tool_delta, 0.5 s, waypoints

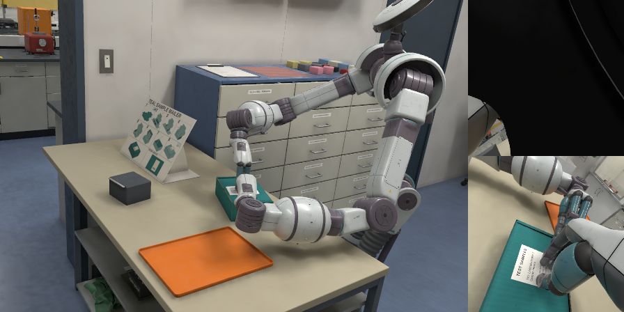R 91 665 1562, 1 100 0, 4 -1 -100, 17, tips 24 40 153, 30 77 155, 6 77 155. L 91 653 1446, -12 61 79, 9 79 -60, 4, tips 21 -41 153, 24 -76 155, 9 -54 93. Base. Camera 759, 3 33 94, 100 -9 0

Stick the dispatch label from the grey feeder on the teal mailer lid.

R462509500500499500502t494498500i500501500m500500500 L499497497499500500501t501501500i500501500m500500499 B500500500
